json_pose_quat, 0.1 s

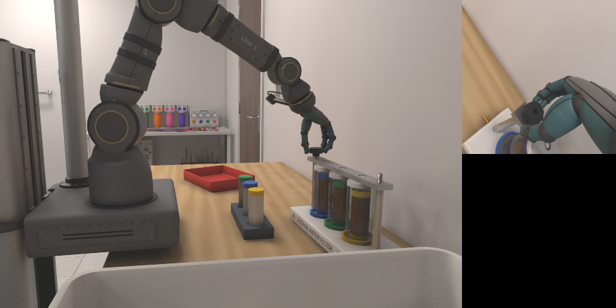R 530 72 189, -1 0 -100, 98 21 -1, 38, tips 13 14 104, 20 64 105, 6 64 105. Base. Camera 144 -812 328, 18 97 -16, 98 -19 0
{"arm": {"position": [0.530, 0.072, 0.189], "rotation": [0.003, -0.630, -0.776, 0.004], "gripper": 0.038, "thumb": [0.013, 0.014, 0.104], "index": [0.020, 0.064, 0.105], "middle": [0.006, 0.064, 0.105]}, "base": [0.000, 0.000, 0.000]}

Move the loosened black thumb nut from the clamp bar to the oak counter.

{"arm": {"position": [0.531, 0.074, 0.189], "rotation": [0.002, -0.768, -0.640, 0.002]}}
